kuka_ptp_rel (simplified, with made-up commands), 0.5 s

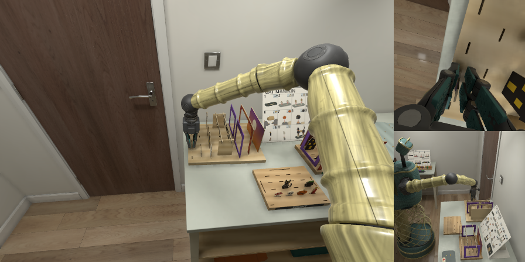R joints 113 23 46 88 -64 -59 57, 825 -99 57, -1 0 -100, -12 -99 0, 13. Torso joints 613. Base. Camera 136 -15 674, 78 -13 -61, -16 -99 0

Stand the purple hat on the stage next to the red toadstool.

PTP_REL {A1 -0.52, A2 -0.15, A3 -0.20, A4 -0.21, A5 -0.11, A6 0.36, A7 -0.06}
GRIP(0.0)
